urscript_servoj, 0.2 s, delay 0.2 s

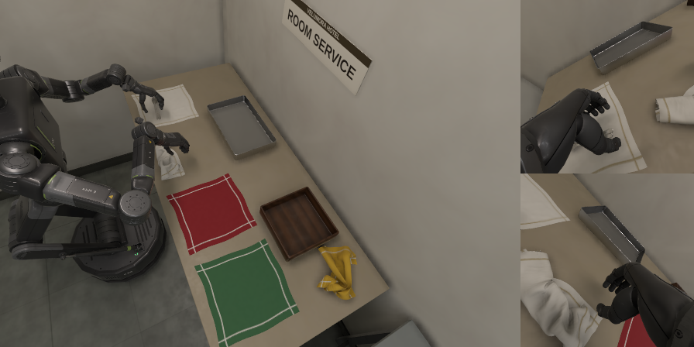R joints 68 36 -76 113 40 -78 61, 474 -78 909, 0 0 -100, 97 24 0, 33, tips 15 24 124, 21 71 125, 4 72 125, -13 72 122, -28 76 109. L joints 19 42 -15 120 41 -81 37, 450 237 902, -1 -23 -97, -100 0 1, 60, tips 15 -10 124, 21 -84 125, 4 -85 125, -13 -85 122, -28 -87 109. Torso joints 307. Base. Camera 403 -901 1875, 31 47 -82, 89 -45 8
servoj([1.1784, 0.6330, -1.3327, 1.9726, 0.6930, -1.3562, 1.0694]) # right
rq_move(168) # right
set_thumb([0.015, 0.024, 0.124]) # right
set_index([0.021, 0.071, 0.125]) # right
set_middle([0.004, 0.072, 0.125]) # right
set_ring([-0.013, 0.072, 0.122]) # right
set_little([-0.028, 0.076, 0.109]) # right
servoj([0.3392, 0.7273, -0.2555, 2.1021, 0.7077, -1.4181, 0.6485]) # left
rq_move(97) # left
set_thumb([0.015, -0.010, 0.124]) # left
set_index([0.021, -0.084, 0.125]) # left
set_middle([0.004, -0.085, 0.125]) # left
set_ring([-0.013, -0.085, 0.122]) # left
set_little([-0.028, -0.087, 0.109]) # left
set_torso([0.307])
set_base([0.000, 0.000, 0.0000])

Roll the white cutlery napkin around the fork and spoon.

servoj([1.2023, 0.6411, -1.3706, 1.9290, 0.8117, -1.1609, 0.7956]) # right
rq_move(164) # right
set_thumb([0.015, 0.022, 0.125]) # right
set_middle([0.004, 0.072, 0.126]) # right
set_ring([-0.013, 0.073, 0.122]) # right
set_little([-0.028, 0.074, 0.110]) # right
servoj([0.3413, 0.7279, -0.2547, 2.1037, 0.7094, -1.4207, 0.6493]) # left
rq_move(96) # left
set_index([0.021, -0.085, 0.125]) # left
set_torso([0.306])
set_base([0.000, 0.000, -0.0001])
